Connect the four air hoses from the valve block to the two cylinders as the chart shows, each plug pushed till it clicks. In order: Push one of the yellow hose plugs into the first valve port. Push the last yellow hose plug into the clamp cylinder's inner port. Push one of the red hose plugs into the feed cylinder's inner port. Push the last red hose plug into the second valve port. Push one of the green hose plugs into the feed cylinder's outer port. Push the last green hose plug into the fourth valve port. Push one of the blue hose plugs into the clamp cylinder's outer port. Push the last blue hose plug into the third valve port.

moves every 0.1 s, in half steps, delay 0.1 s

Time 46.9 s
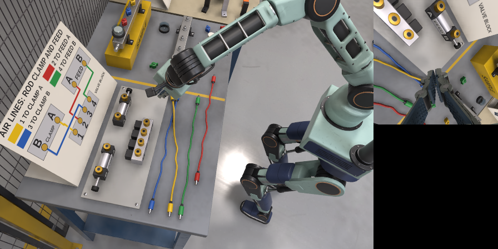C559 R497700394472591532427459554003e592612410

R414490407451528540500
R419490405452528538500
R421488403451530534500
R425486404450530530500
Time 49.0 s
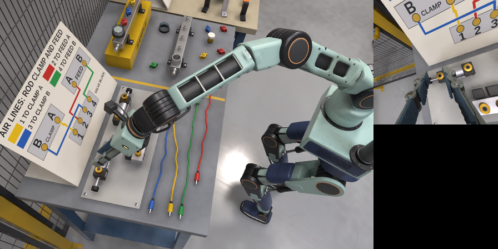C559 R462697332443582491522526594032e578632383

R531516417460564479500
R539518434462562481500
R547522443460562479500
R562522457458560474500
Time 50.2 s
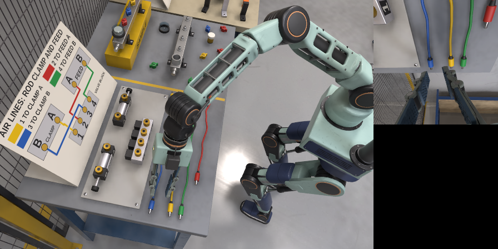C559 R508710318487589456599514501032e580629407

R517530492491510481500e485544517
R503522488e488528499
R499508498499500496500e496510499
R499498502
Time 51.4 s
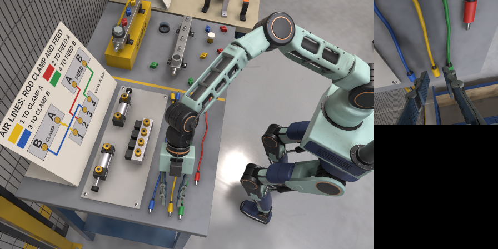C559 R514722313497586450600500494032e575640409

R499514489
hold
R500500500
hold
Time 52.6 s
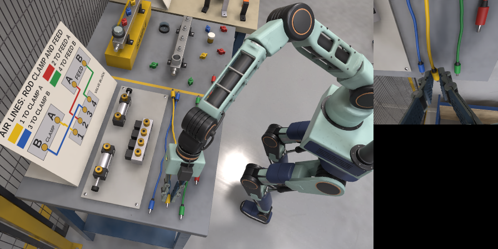C559 R511714316476591467596527506014e581625403

R460450560553464548500
R464458554556466545500
R467464551558466543500
R468468549561468540500
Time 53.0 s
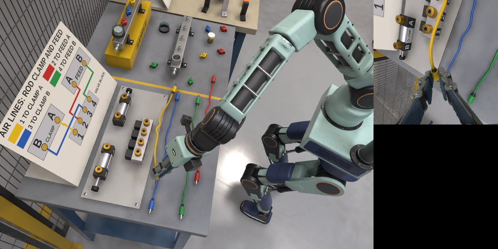C559 R503703328449586492575548545014e591610396

R466470553564470537500
R460470560566470531500
R456472567568470525500
R463488556563476520500
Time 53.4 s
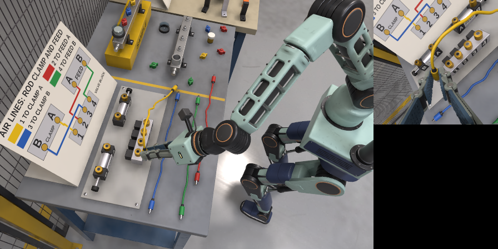C559 R494696341428568515548533581014e596605386

R475508539556480516500
R486520519545486510500
R496524505531490507500
R502516501515496504500
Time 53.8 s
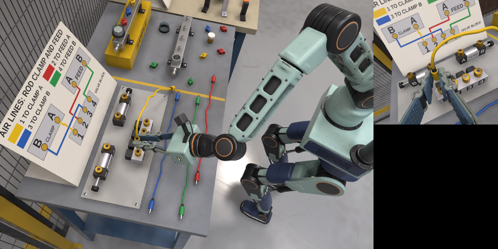C559 R490698348419551527534503594014e594608381

R502506501
hold
hold
hold
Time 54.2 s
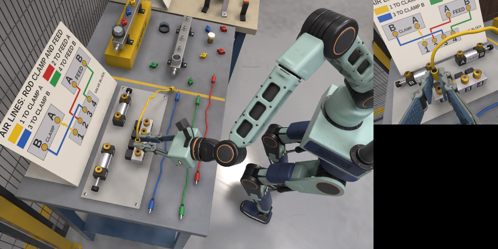C559 R490699348418549529533500594014e593609379

hold
hold
hold
hold
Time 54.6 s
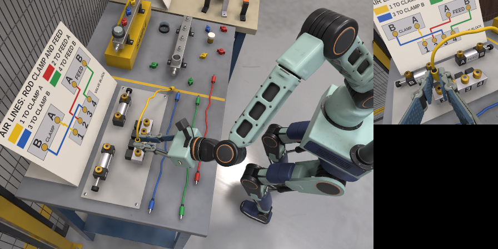C559 R490700348418549529533500594014e593609379

hold
hold
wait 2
R497518495
R494534492
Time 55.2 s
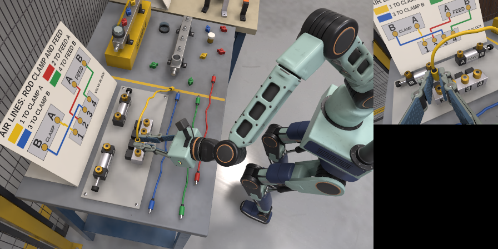C559 R490700348418549529533500594014e593609379

R495536495
R499528498
R500522500500498500500
R500522500
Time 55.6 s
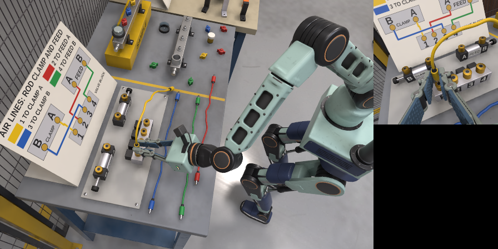C559 R489706347418549529533500594014e589614377

R500522500501500498500
R500526500499500496500
R498526499499500496500
R498528501
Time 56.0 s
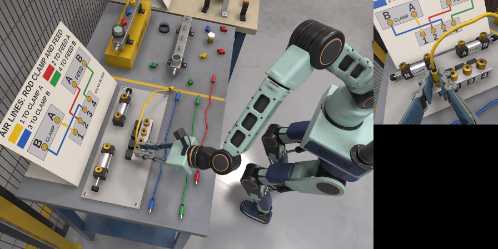C559 R489710347418549529533499594014e588616376

R498534501
R498534501499500496500
hold
hold
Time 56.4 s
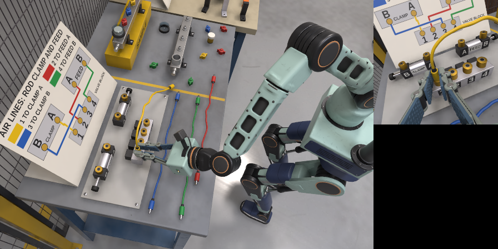C559 R489712347417548529533500594014e587618376

R498534501
hold
hold
R498524501
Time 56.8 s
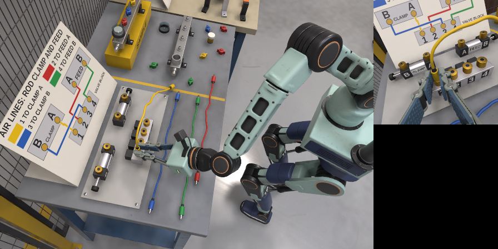C559 R489712347417548529533500594014e587618375

R498508501
R498502501
R498500501
hold
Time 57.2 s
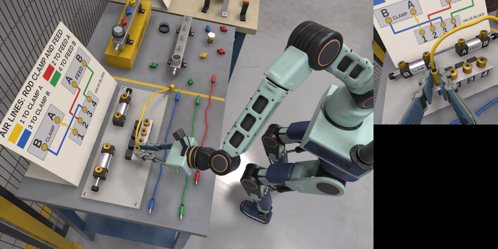C559 R489711347419550529533499594014e588616376

hold
hold
hold
R498502499500500500514
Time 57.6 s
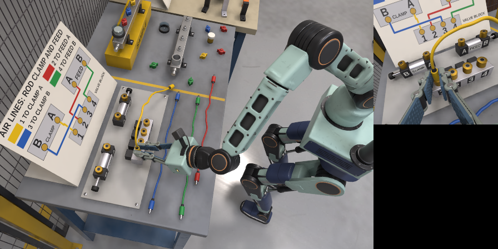C559 R489711347419551529533499594014e588616377

R498502499500500500512
hold
hold
hold
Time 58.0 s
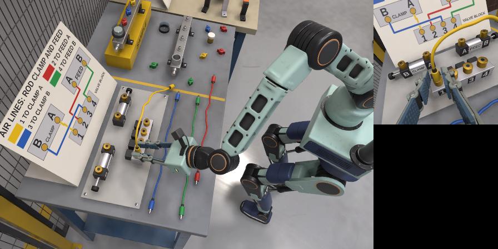C559 R489712347419551529533499594027e587616377

hold
R522482494505498489505
R544464490515494477500e528464512
R548462501532488467500
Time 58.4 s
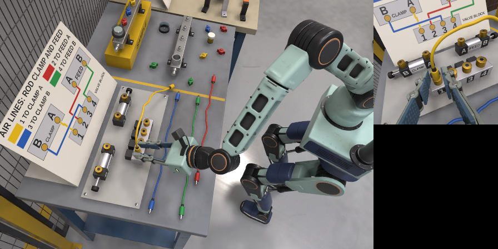C559 R490711347420553529532497595027e589615377

R537474523548480462500
R531480552551474460500
R533480582545474459500
R534480601537476456500
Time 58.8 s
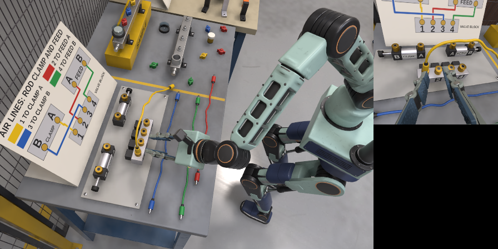C559 R499704351431563536513462591032e594608380

R533484605528476458500
R531494606520478458500
R525502611516482459500
R517512611509484459500
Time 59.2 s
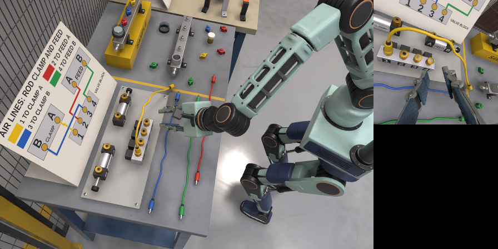C559 R507700374445573540482443580032e601600392

R510520611505484460500
R510526613503484461500
R508528604502484463500
R506528589504484464500
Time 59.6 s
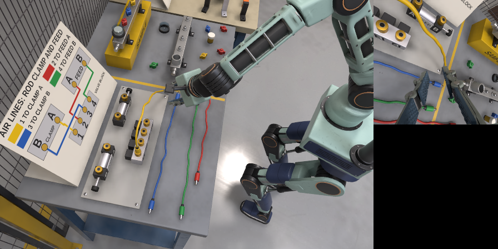C559 R510704398464585538456448573032e602600406

R503530569503484466500
R500532544504486472500
R497530524504488478500
R498518508504492487500
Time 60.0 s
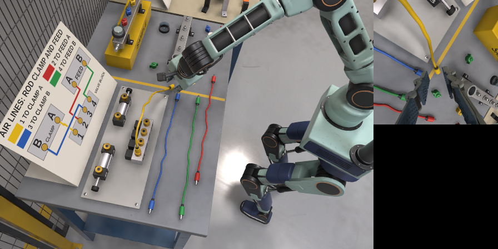C559 R510711414481591537436460566032e597608416

hold
hold
hold
R504510516488496507500
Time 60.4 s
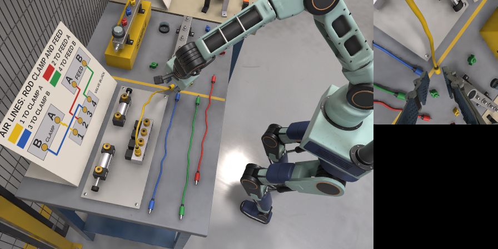C559 R510713415486592538431463563032e594611416

R509520527478490512500
R508528531480490513500
R500536521485492508500
R494540515491496504500
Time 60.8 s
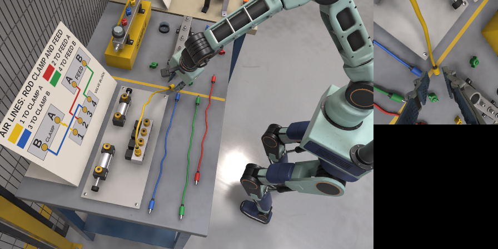C559 R511717420478594526431466563032e600608424

R492538512498500501475
R494524507
R498508501500500500500
hold
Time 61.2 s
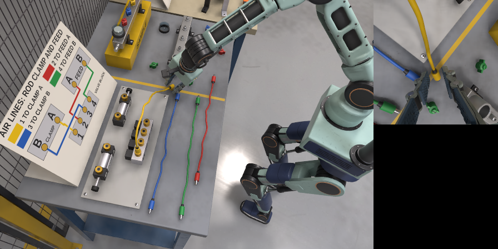C559 R510724422476594523430467563026e599612427

hold
R501500498
hold
hold
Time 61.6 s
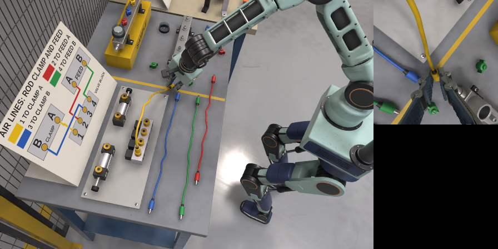C559 R510724422476594522430467563014e599612428

hold
R499472498495500505500
R493444490487502511500
R473440461481502517500
R449452432475502522500
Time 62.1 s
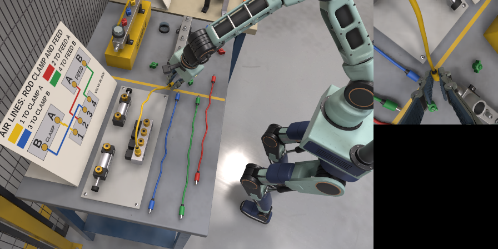C559 R509718421472594518432467565014e603609429

R437462414475504524500
R436466411475504524500
R437468407473504523500
R435468407471504521500
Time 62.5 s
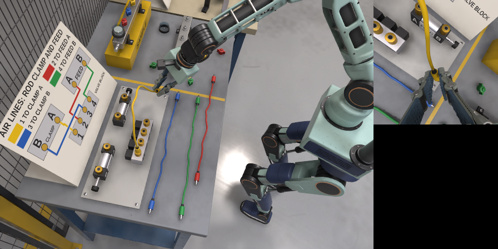C559 R497709404456590502439469573014e603608428

R436470409472504519500
R434472409472504519500
R435472407470504519500
R437472407468502518500
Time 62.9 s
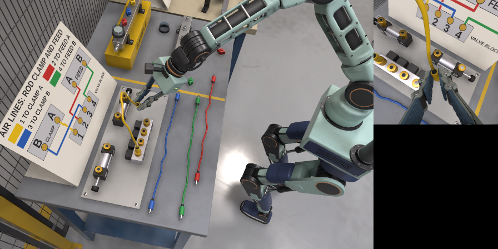C559 R483702384444581485446477581014e597612426

R437472407468502518500
R437476412468502516500
R445484420469500514500
R456496436473500513500
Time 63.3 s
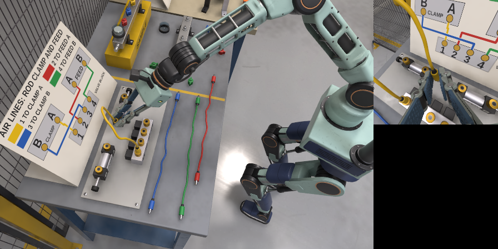C559 R469696364435569468449491586014e590620423

R475514464478500511500
R493530488485500508500
R499524502
R502508501498500501500
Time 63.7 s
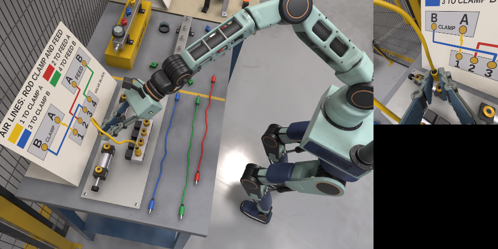C559 R463698355430557458450501586014e585627422

hold
hold
hold
hold
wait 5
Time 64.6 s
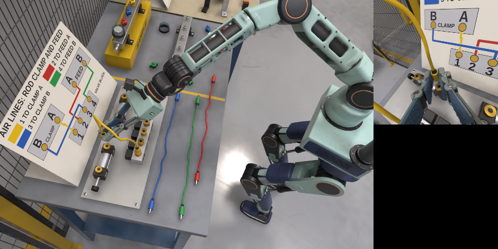C559 R463699355429557457450502586014e585628423

R500516494
R499532489
R498534491
R501528498
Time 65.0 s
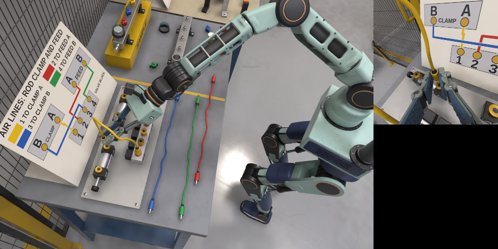C559 R463704353429557457450502586014e584629421

R502524501
R501524502
R500520500
R500526500
